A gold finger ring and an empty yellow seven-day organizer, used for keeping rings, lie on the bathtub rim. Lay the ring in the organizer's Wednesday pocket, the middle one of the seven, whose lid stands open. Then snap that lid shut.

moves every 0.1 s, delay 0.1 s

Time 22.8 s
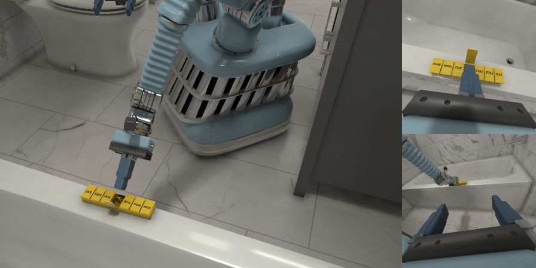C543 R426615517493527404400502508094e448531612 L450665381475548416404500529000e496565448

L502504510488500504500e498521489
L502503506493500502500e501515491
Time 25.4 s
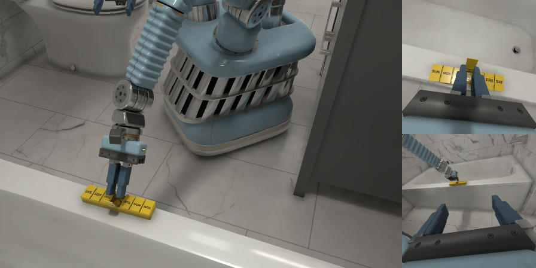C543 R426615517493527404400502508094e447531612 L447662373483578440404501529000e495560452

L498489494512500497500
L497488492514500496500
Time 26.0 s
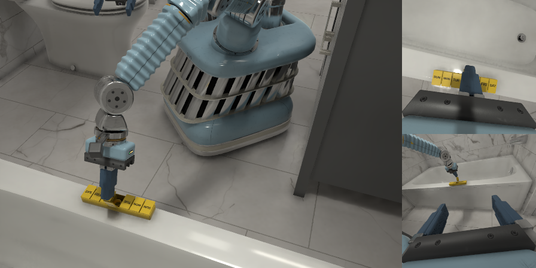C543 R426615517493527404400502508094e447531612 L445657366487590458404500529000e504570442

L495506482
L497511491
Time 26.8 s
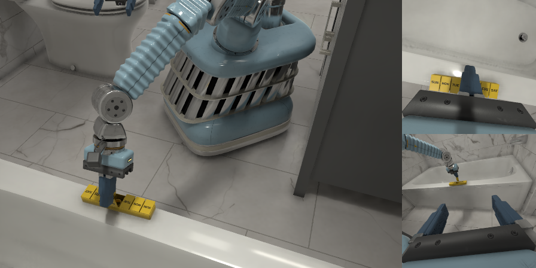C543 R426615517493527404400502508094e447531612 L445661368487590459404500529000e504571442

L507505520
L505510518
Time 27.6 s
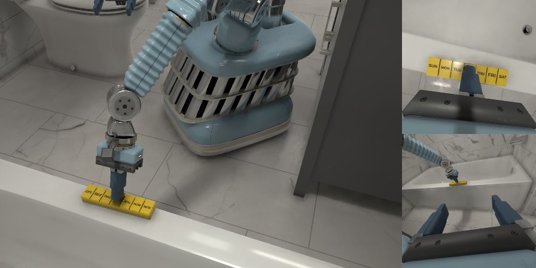C543 R426615517493527404400502508094e447531612 L448668376487590459404500529000e503568443

hold
hold
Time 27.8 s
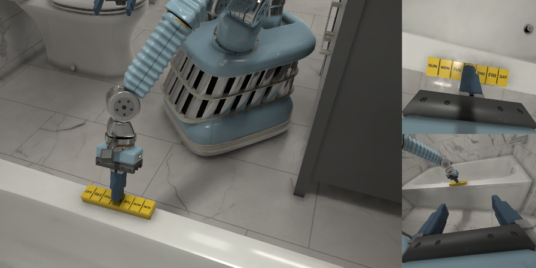C543 R426615517493527404400502508094e447531612 L448668376488590459404500529000e503568443

L500496501
L501484501501500500525
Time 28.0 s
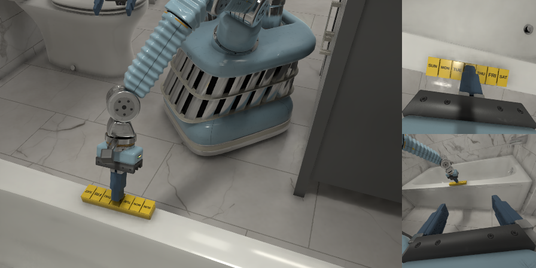C543 R426615517493527404400502508094e447531612 L448668376488591459404501529000e503568443

L502466504
L503454511500500500540
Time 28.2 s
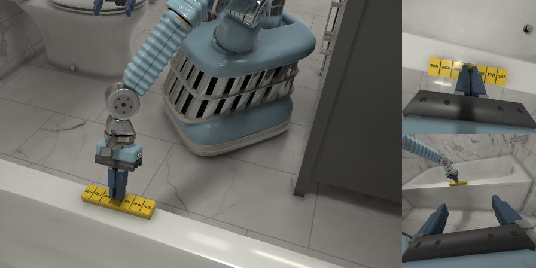C543 R426615517493527404400502508094e447531612 L448661377488591460404500529029e505565444

L506453520500500500528
L508459529500500500534
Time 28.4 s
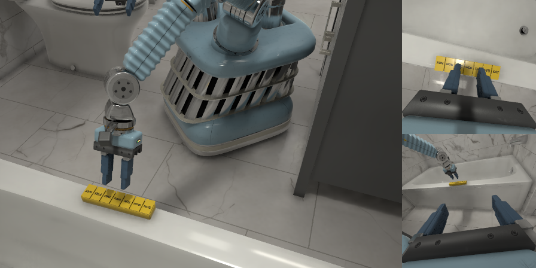C543 R426615517493527404400502508094e447531612 L449654380488591459404500529050e508558448

L510468533
L510478532
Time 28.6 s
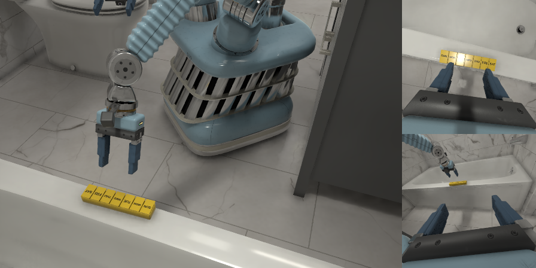C543 R426615517493527404400502508094e447531612 L451647386488590459404500529070e512551452

L507488521
L503495509
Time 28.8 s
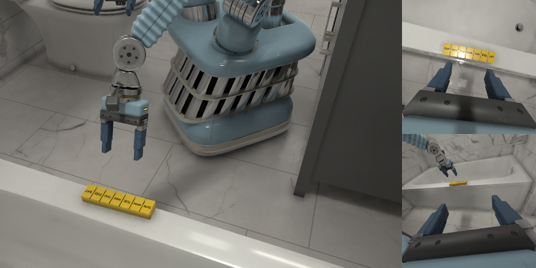C543 R426615517493527404400502508094e447531612 L453644391488590459404500529070e514547455

hold
hold
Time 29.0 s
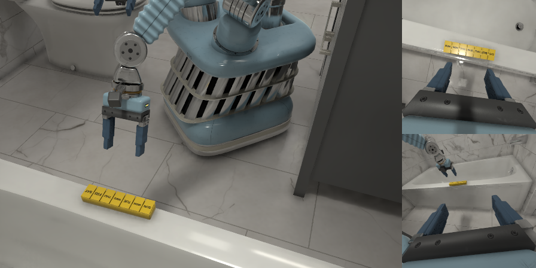C543 R426615517493527404400502508094e447531612 L453644391488591459404500529070e514547455

hold
hold
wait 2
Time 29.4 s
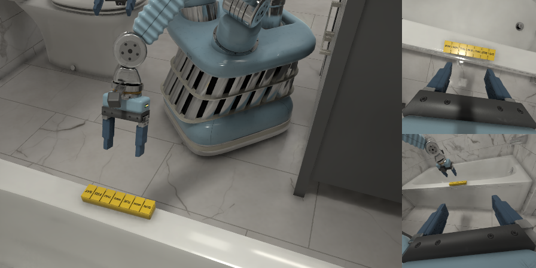C543 R426615517493527404400502508094e447531612 L453644391488591459404500529070e514547455

hold
hold
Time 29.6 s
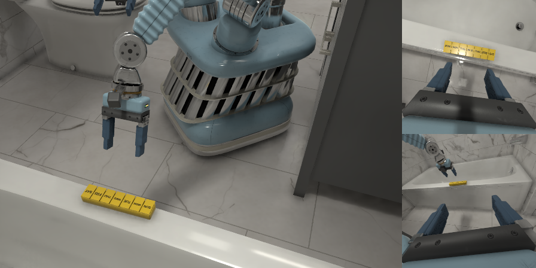C543 R426615517493527404400502508094e447531612 L453644391488591459404500529070e514547455

hold
hold
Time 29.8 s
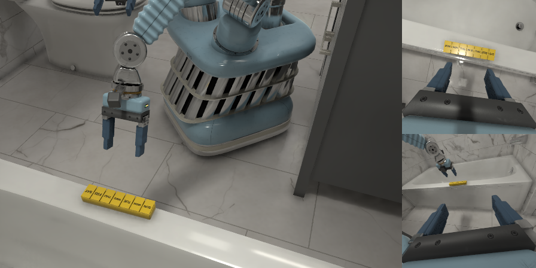C543 R426615517493527404400502508094e447531612 L453644391488591459404500529070e514547455

hold
hold
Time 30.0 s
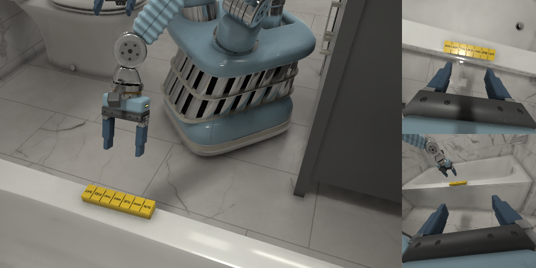C543 R426615517493527404400502508094e447531612 L453644391488591459404500529070e514547455

hold
hold
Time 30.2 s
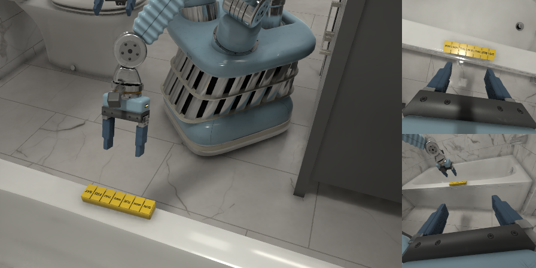C543 R426615517493527404400502508094e447531612 L453644391488591459404500529070e514547455

hold
hold
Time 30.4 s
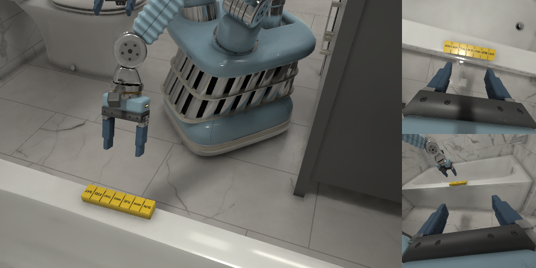C543 R426615517493527404400502508094e447531612 L453644391488591459404500529070e514547455

done
